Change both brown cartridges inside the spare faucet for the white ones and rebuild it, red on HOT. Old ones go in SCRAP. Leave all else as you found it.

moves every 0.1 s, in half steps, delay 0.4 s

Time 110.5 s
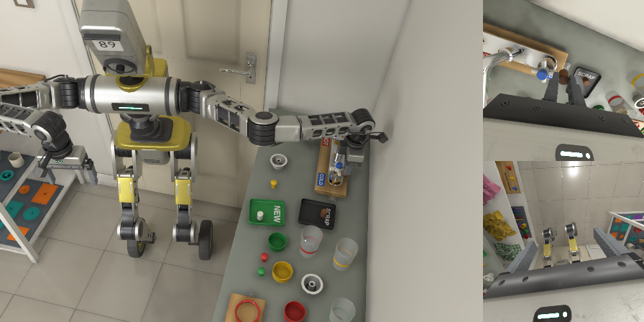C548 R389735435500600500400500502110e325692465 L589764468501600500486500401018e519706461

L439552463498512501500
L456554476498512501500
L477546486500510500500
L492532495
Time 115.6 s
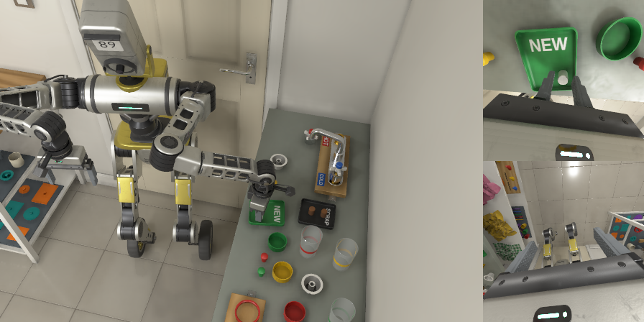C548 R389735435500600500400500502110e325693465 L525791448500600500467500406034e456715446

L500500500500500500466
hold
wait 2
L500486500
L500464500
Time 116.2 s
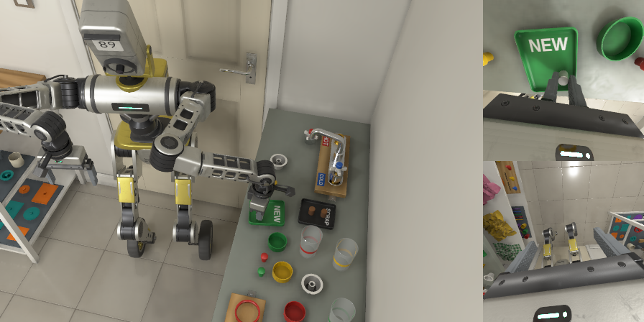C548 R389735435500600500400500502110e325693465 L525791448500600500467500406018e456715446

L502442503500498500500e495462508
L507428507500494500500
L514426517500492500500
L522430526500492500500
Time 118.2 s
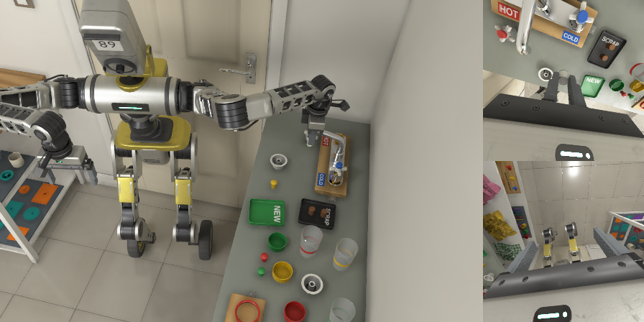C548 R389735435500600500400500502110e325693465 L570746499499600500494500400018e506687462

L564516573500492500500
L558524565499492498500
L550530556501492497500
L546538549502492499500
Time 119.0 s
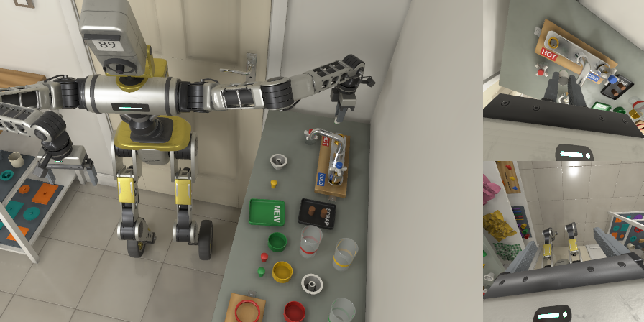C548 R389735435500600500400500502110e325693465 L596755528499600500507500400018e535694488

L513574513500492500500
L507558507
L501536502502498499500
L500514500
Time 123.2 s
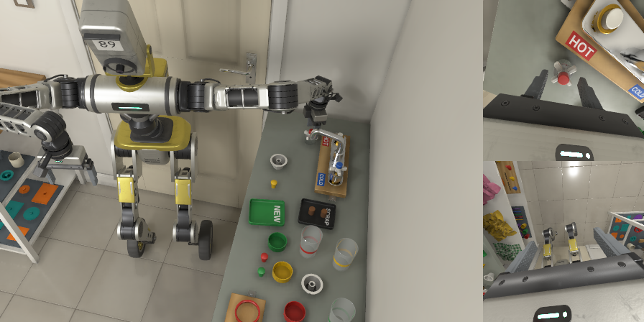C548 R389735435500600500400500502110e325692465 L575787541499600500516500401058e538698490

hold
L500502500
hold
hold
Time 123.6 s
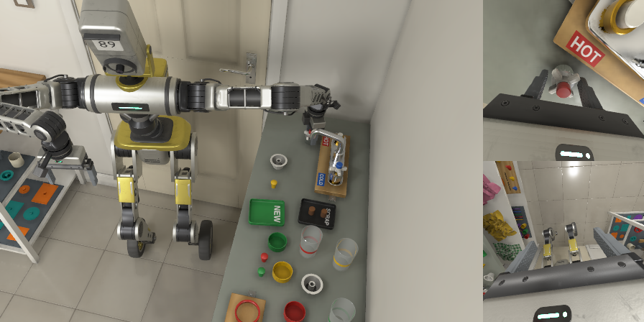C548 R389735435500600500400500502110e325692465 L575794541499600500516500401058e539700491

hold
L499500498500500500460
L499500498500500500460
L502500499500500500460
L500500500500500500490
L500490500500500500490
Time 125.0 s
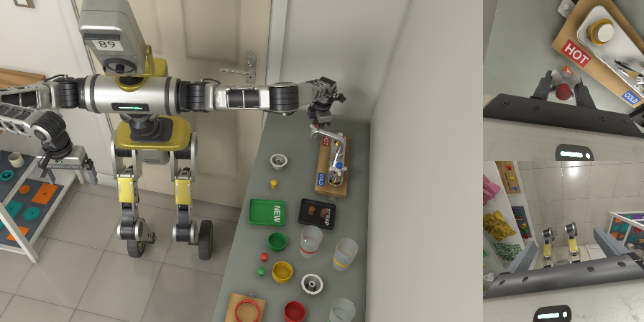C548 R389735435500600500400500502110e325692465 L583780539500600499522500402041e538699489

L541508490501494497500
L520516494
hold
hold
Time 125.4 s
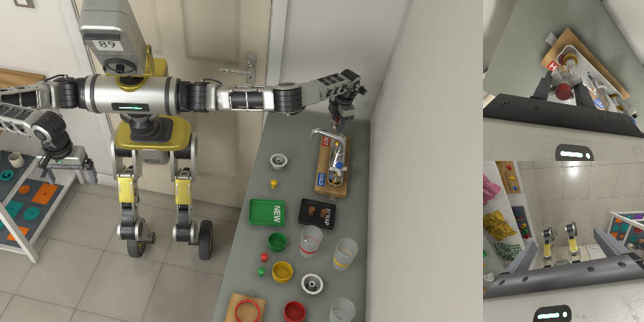C548 R389735435500600500400500502110e325692465 L600773535500600500531500405041e542704495

hold
hold
L500514500500498500500
L500526500
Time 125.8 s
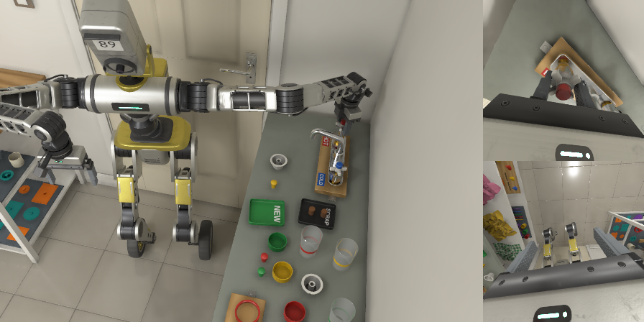C548 R389735435500600500400500502110e325692465 L602775535500600500531500405041e543706496

L500526500
L499520498
L500516500
L500514500
L500508500
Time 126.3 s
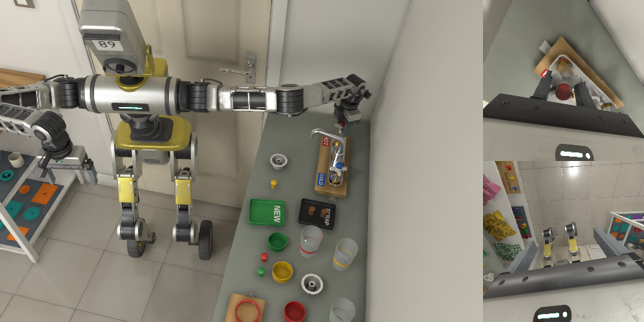C548 R389735435500600500400500502110e325692465 L602779535500600500532500405041e543707496

L500504500500508500500
L500504500500544500500e500492507
L500504500500582500500
L500504500500598500500
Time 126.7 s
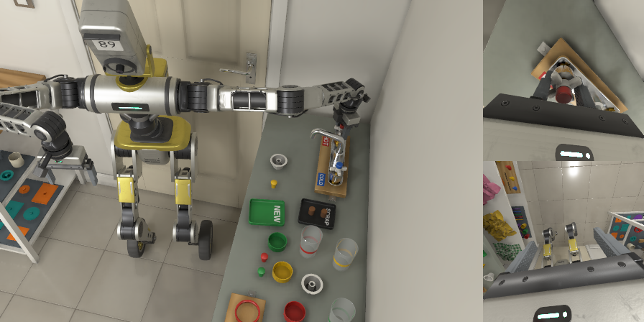C548 R389735435500600500400500502110e325692465 L602782535500600500532500405041e544708497

L500504500500602500500
L500504500500604500500
L500504500500604500500
L500504500500604500500
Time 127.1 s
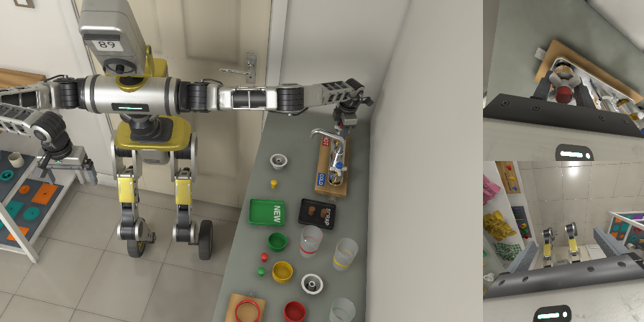C548 R389735435500600500400500502110e325693465 L602782535500600500492500400041e543706498

L500504500500604500500
L500504500500604500500e500484514
L500504500500604500500
L501502502500604500500
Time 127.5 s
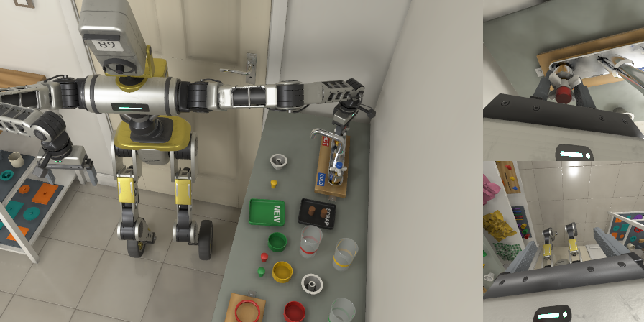C548 R389735435500600500400500502110e325693465 L602782535500600500424500435041e543704500

L501502502500602500500
L501502502500602500500
L503502501500604500500
L503502501500604500500e499498506
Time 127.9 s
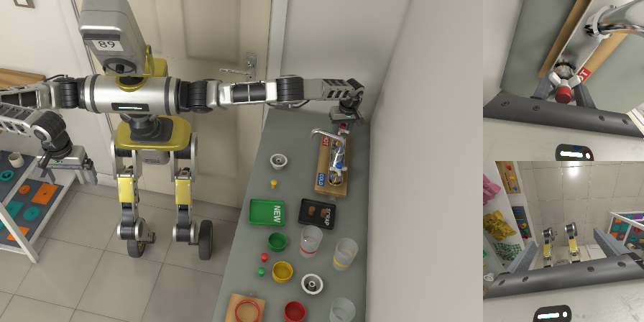C548 R389735435500600500400500502110e325692465 L602782535500600500400500507041e543701502

L503502501499602498500e501504497
L503502501499602498500
L503502501500604500500e501500502
L503502501500604500500
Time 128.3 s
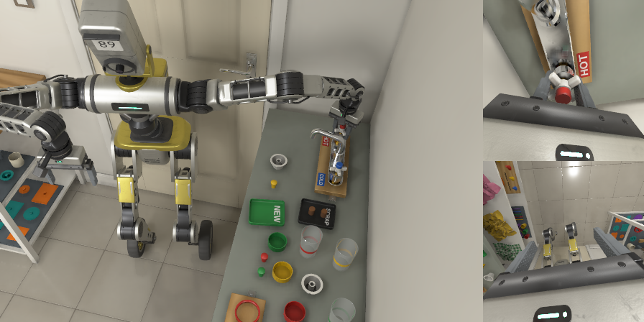C548 R389735435500600500400500502110e325693465 L602782535500600500441500581041e543699504

L502502499499602498500e502502499
L502502499499602498500
L502502499500602500500e502504499
L502502499500602500500
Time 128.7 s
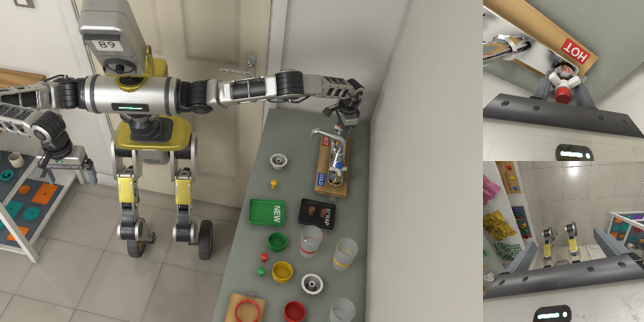C548 R389735435500600500400500502110e325692465 L601782535500600500515500599041e543699504

L502502499500602500500e501500502
L502502499500602500500e501504497
L502502499500596500500
L502502499500560500500
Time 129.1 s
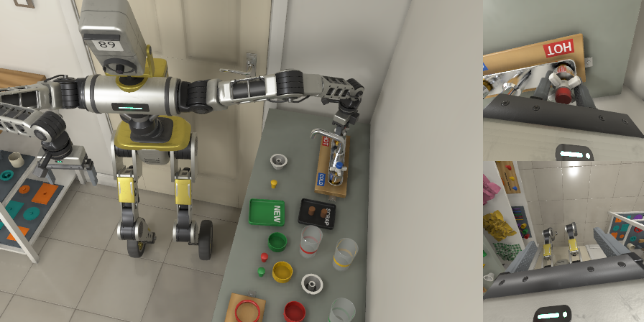C548 R389735435500600500400500502110e325693465 L602782535500600500580500560041e543699504

hold
L502502499500504500500
hold
hold
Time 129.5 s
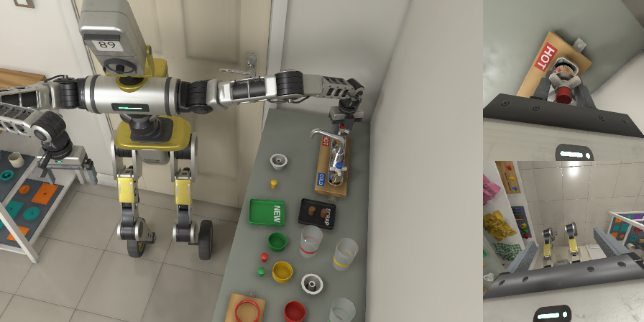C548 R389735435500600500400500502110e325693465 L602782535500600500600500503041e543699505

L502502499500498500525
hold
hold
hold
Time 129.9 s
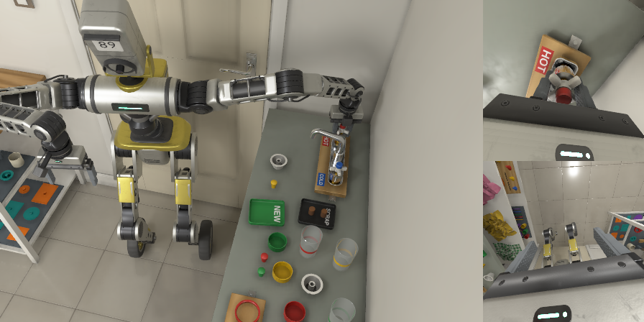C548 R389735435500600500400500502110e325693465 L602782535500600500600500499041e543699505

L498500501500492500500
L500500500500456500500
L500500500500416500500
L500500500500398500500
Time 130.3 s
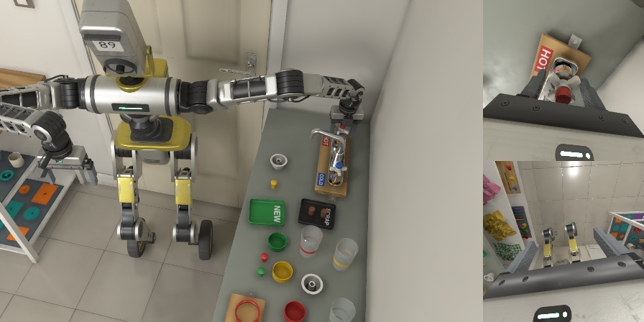C548 R389735435500600500400500502110e325693465 L602782535500600500600500499066e543699505

L500500500500394500500
L500500500500394500500
L500500500500394500500
L500500500500394500500
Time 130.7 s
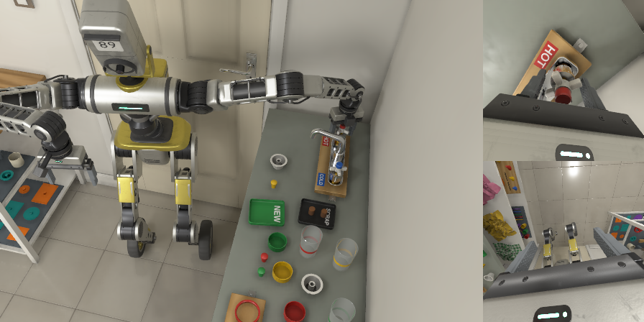C548 R389735435500600500400500502110e325693465 L602782535500600500587500550066e543701503

L500500500500396500500
L500500500500396500500
L500500500500394500500
L500500500500394500500
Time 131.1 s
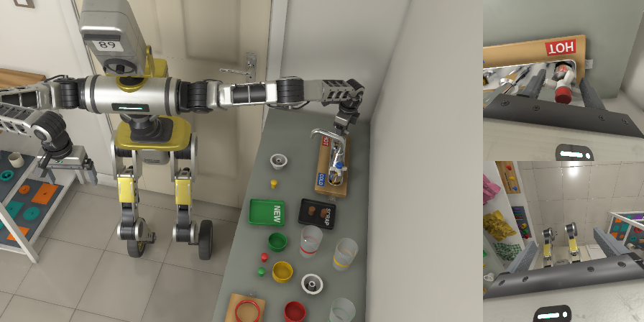C548 R389735435500600500400500502110e325693465 L602782535500600500533500594066e543704500

L500500500500394500500
L500500500500394500500
L500500500500394500500
L500500500500396500500
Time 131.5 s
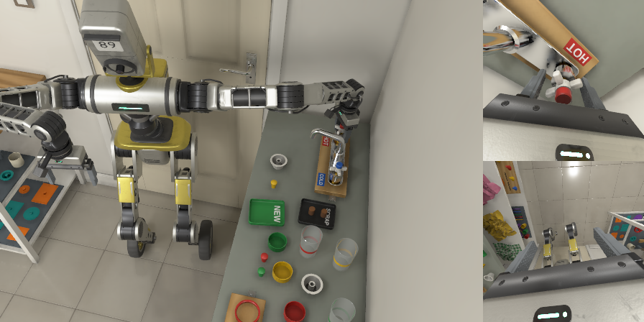C548 R389735435500600500400500502110e325693465 L602782535500600500456500590066e543706498

L500500500500396500500
L500502500500394500500
L500502500500394500500
L500500500500394500500
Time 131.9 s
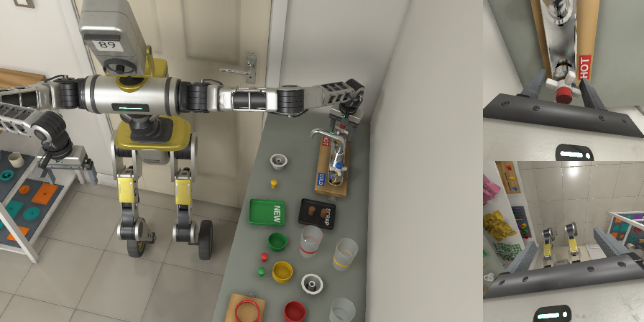C548 R389735435500600500400500502110e325693465 L602782535500600500405500530066e544708497

L500500500500394500500
L498500501500394500500
L500500500498394501500
L500500500498396501500
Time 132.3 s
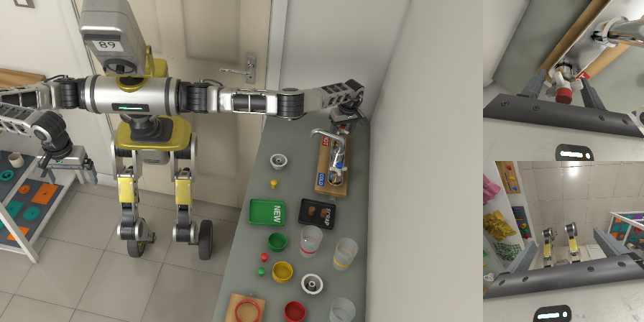C548 R389735435500600500400500502110e325693465 L602782535500600500417500444066e544711495

L500500500500402500500
L499500498500438500500
hold
hold
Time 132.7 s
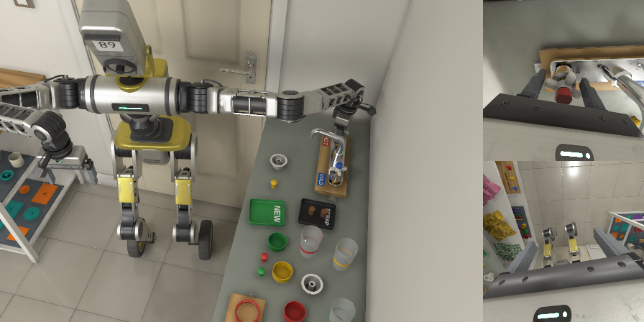C548 R389735435500600500400500502110e325693465 L602782535500600500483499402066e544713495

hold
L501500502500500500460
L501500502500500500460
L500500500500500500460
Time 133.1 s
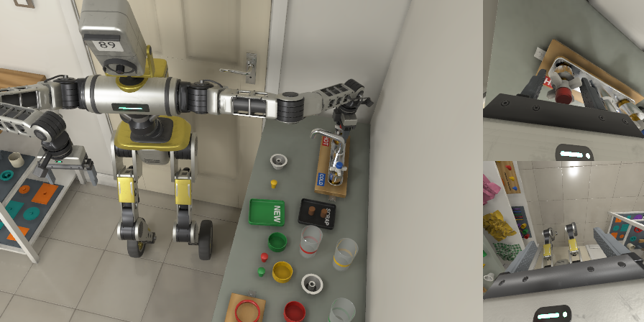C548 R389735435500600500400500502110e325693465 L602782535500600499510499401066e544713494

L500500500502500499460
hold
L500500500500500500500
L500500500500524500500
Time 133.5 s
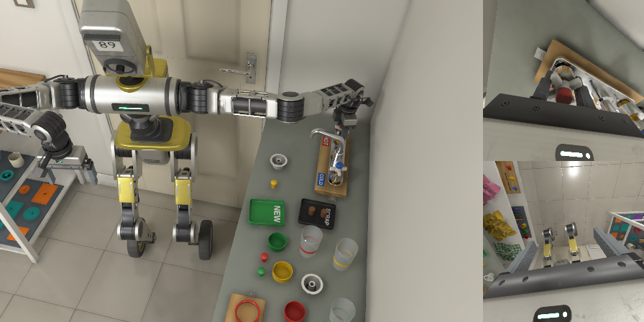C548 R389735435500600500400500502110e325693465 L602782535500600499510500401041e544713495

L500500500500568500500
L500500500500596500500
L500498500500604500500
L500498500500606500500
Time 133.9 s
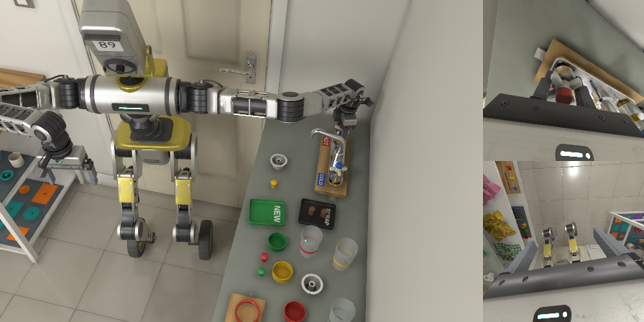C548 R389735435500600500400500502110e325693465 L602782535500600500503500400041e544713495

L500498500500606500500
L500498500500606500500
L500498500500606500500
L500498500500606500500
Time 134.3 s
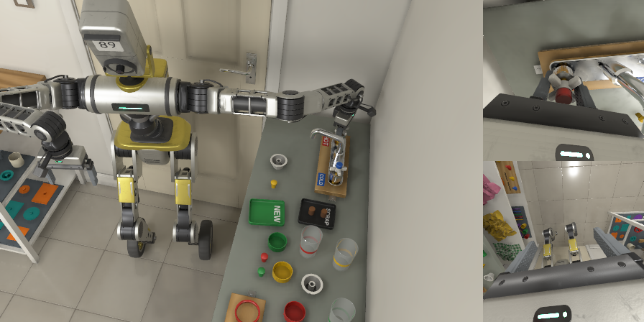C548 R389735435500600500400500502110e325693465 L602782535500600500433500426041e544711495

L501498502499606498500
L501498502499606498500e499482510
L501498502500606500500
L503498501499606498500
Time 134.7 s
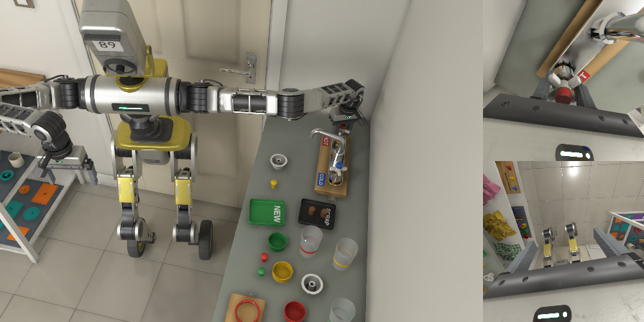C548 R389735435500600500400500502110e325693465 L602783535500600500400500506041e544710496

L503498501499606498500
L503498501499606498500
L503498501499606498500
L503498501499606498500
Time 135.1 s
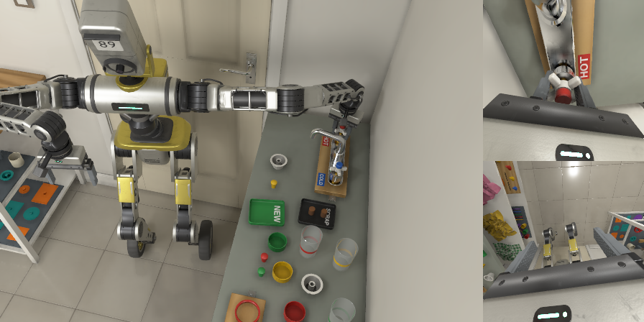C548 R389735435500600500400500502110e325692465 L601783535499600500435500576041e544707498

L503498501499606498500
L502498499499606498500
L502498499499606498500
L502498499497606499500
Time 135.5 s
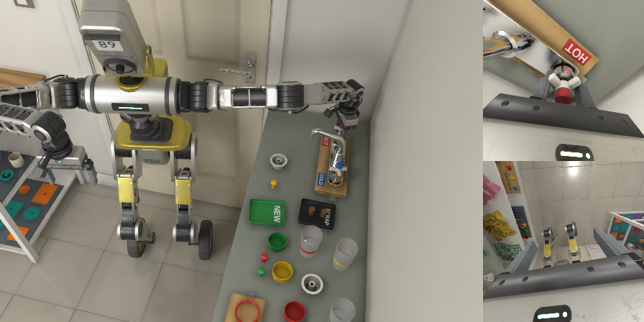C548 R389735435500600500400500502110e325693465 L601783535500600500500500600041e543705499

L502498499498606501500
L502498499498606501500
L502498499498606501500
L502496499498582501500
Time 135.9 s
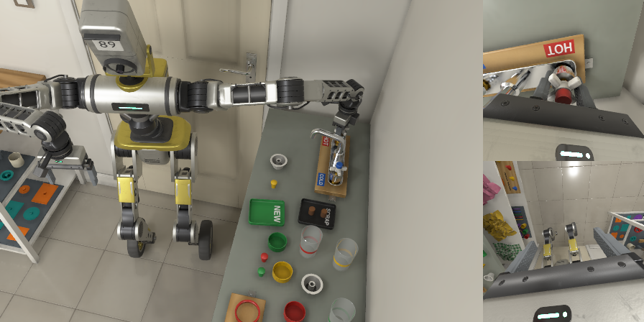C548 R389735435500600500400500502110e325692465 L602783535500600500579500562041e543702501

L502496499498538501500
hold
hold
L502496499500500500525
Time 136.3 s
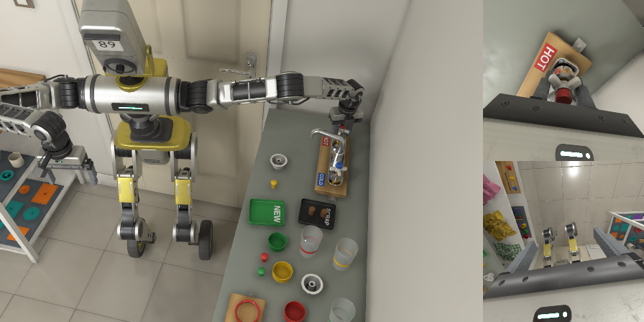C548 R389735435500600500400500502110e325693465 L602783535500600500600500504041e543700504

hold
hold
hold
L497502499498492501500
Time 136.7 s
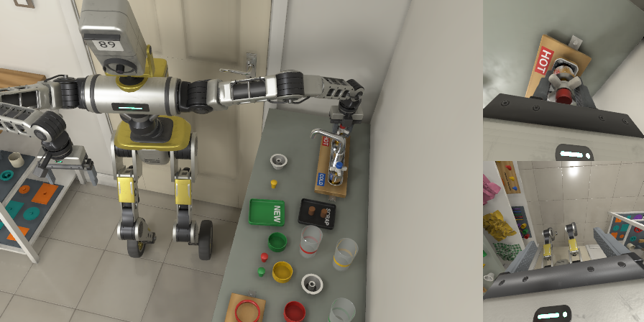C548 R389735435500600500400500502110e325692465 L602782535501600500600499499064e543699504

L499502498498456501500
L500502500500416500500
L500500500500398500500
L500500500500394500500
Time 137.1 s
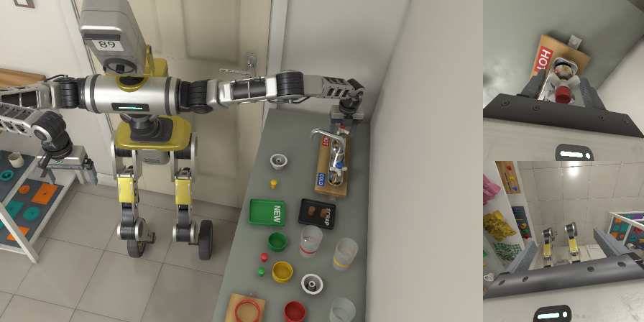C548 R389735435500600500400500502110e325692465 L602782535500600500600500501066e543699504

L500500500500394500500
L500500500500394500500
L500500500500394500500
L500500500500394500500
